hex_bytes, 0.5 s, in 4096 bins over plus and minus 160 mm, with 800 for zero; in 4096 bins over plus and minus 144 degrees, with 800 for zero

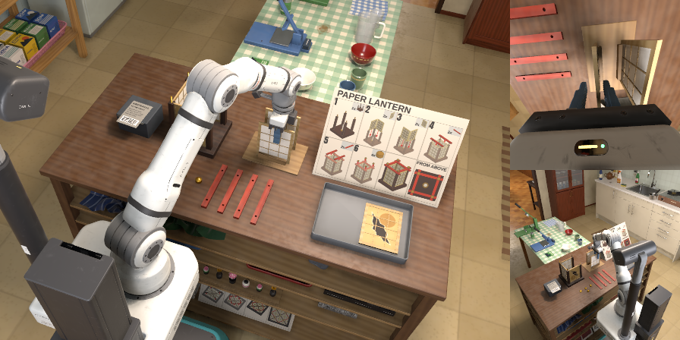R 150 1145 1114, 0 100 0, 33 0 94, 30. Base. Camera 1282, 5 76 64, 100 -6 0

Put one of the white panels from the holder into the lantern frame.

7FF804852800800800FFC800800800
